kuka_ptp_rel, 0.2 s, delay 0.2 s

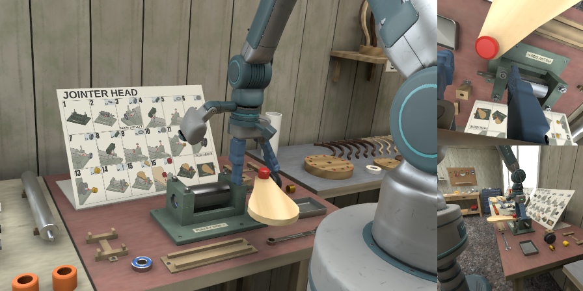R joints 5 39 113 1 28 -4, 531 -45 911, 0 0 -100, 4 100 0, 90. Torso joints 257. Base. Camera -233 518 1283, 80 -52 -30, -53 -85 8

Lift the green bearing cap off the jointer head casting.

PTP_REL {A1 2.12, A2 0.22, A3 -2.53, A4 9.14, A5 2.98, A6 -9.96}
